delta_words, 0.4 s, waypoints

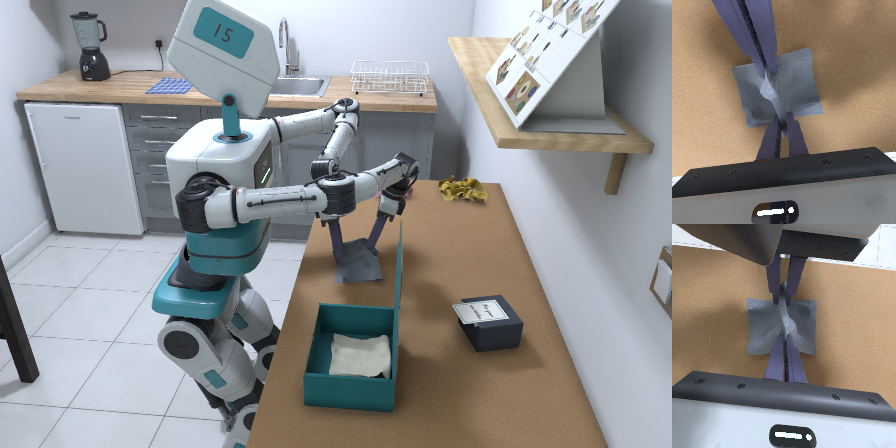R 106 790 1377, -31 95 4, 15 1 99, 4. L 13 818 1376, 17 98 -2, -10 0 -100, 12. Base. Camera 1673, 0 47 88, 100 0 0

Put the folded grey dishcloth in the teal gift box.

R close 3 L up 2 away 1 close 4 B500500500
